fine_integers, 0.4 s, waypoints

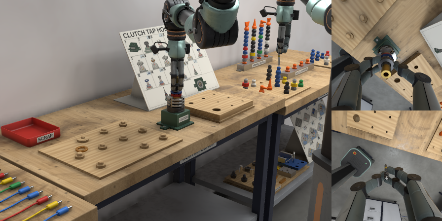R 547 -187 234, 1 -1 -100, 77 -64 1, 0, tips 0 -8 145, 12 7 147, -12 0 145. L 550 191 138, 0 -1 -100, 97 -26 0, 24, tips 0 22 145, 12 -20 147, -12 -20 146. Base. Camera -861 702 567, 90 -30 -33, -32 -95 1
54685,-18685,23361,28372,13221,95,0,0,-794,14505,1152,745,14701,-1151,25,14451,55013,19121,13807,24849,19125,-84,2447,0,2161,14536,1152,-1955,14656,-1151,-2036,14645,0,0,0

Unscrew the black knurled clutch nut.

54654,-18722,23362,28379,13224,102,0,0,-127,14232,1151,-387,14163,-1152,-170,14354,54979,19087,13828,28929,12138,-126,3252,0,2627,14586,1151,-2434,14681,-1152,-2498,14679,1,0,1
